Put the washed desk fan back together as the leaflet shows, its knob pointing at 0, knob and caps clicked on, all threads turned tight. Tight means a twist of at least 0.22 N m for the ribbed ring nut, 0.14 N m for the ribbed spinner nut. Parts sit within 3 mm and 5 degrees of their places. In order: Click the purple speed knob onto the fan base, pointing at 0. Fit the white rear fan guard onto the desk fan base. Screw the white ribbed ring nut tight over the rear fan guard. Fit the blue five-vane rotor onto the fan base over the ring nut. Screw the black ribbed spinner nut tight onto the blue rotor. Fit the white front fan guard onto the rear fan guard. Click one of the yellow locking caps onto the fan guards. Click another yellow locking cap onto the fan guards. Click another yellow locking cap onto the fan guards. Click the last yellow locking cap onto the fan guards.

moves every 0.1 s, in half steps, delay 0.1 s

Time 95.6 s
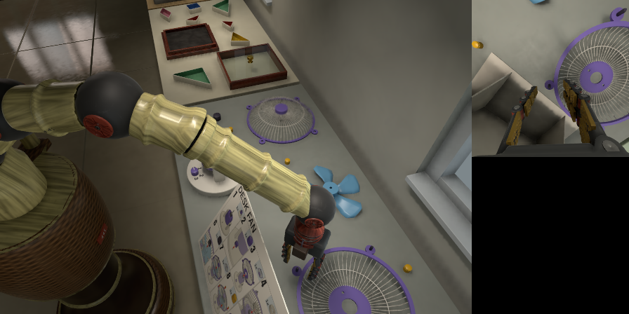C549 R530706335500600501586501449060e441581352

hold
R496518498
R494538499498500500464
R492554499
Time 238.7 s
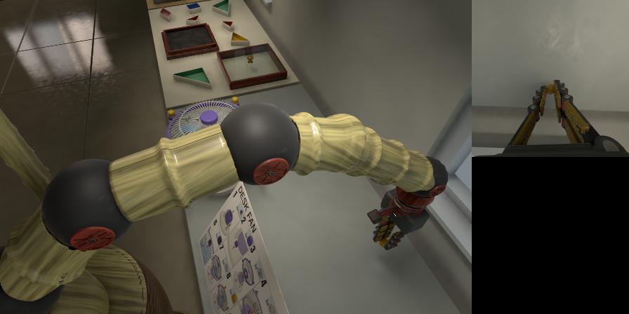C549 R586699349503600501465500594017e499576322

R385426539500476502500
R385428539498474504500
R385430539498474504500
R387430539500476504500
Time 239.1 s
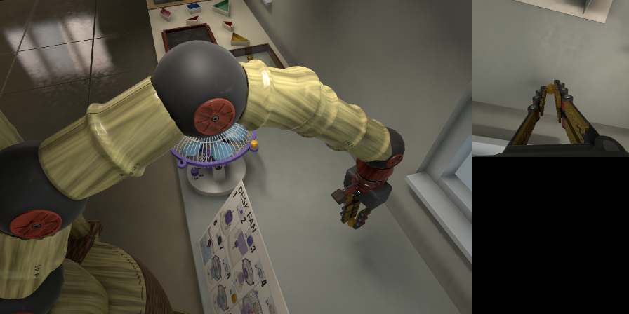C549 R564685357503600501449501586017e483556325

R387428541500476504500
R387428541500476504500
R385430541500474502500
R385430539500474502500
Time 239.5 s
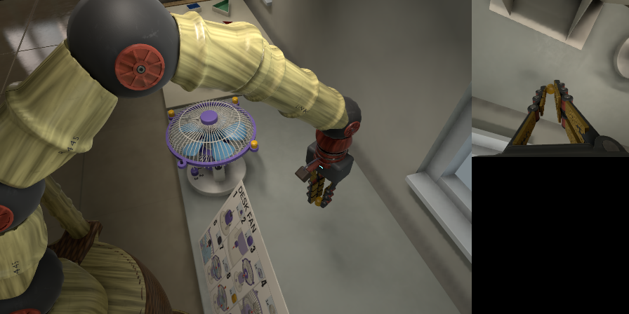C549 R544673364502600501437500578017e466541325

R385428539500474502500
R385428541500476504500
R383438541500474504500
R380450544500474504500
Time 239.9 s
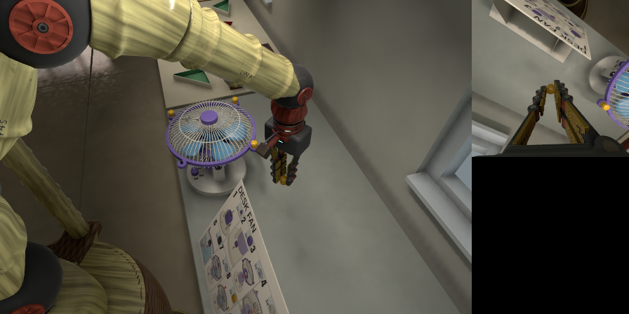C549 R519658374502600502423500564017e448530323

R374468546500472502500
R370482547500472502500
R368494547500472502500
R370498547500472502500
